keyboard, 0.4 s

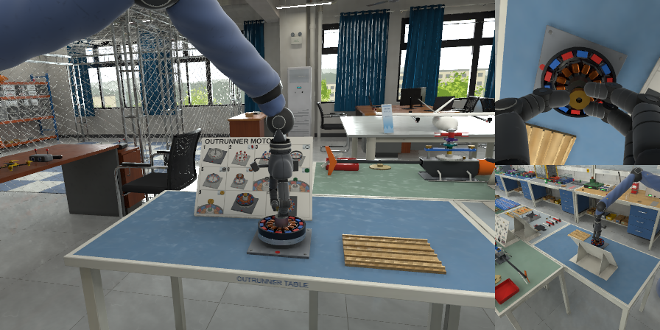R 84 356 903, 0 100 0, -4 0 100, 18, tips 0 -21 158, 15 18 159, -15 20 160. Base. Camera 441, -1 23 97, 100 4 0

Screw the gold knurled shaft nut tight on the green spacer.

> a2 w1 e45 x15
